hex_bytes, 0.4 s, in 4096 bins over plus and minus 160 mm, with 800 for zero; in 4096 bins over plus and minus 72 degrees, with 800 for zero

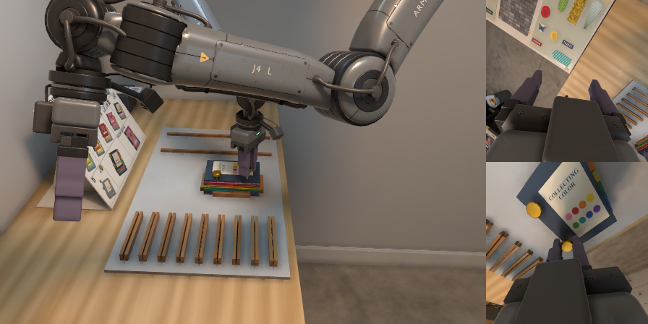R 32 591 1046, 0 100 0, 52 0 86, 24. L -201 317 472, -11 93 -36, -30 31 90, 94. Base. Camera 1496, 2 48 88, 100 -4 0

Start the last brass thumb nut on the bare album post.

7FB80788C800800800D1E800800800800800800000800800800
